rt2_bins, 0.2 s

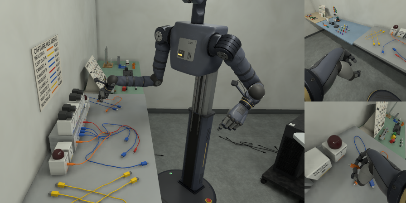R 376 -528 68, 32 -5 -95, -36 -93 -7, 0, tips 17 35 106, 19 56 107, 6 40 64, -10 38 59, -20 38 54. L 264 372 240, 19 -49 -85, -93 -37 0, 17, tips 15 -24 124, 15 -69 125, 6 -43 74, -10 -40 66, -22 -39 59. Base. Camera 1181 874 776, -63 -67 -40, -74 67 5

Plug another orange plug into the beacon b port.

0 128 123 124 120 119 104 255 128 128 128 128 128 128 128 128 128 128 128 128 128 128 128 128 128 128 128 128 128 211 128 128 128 128 128 128 128 128 128 128 128 128 128 128 128 128 128 128
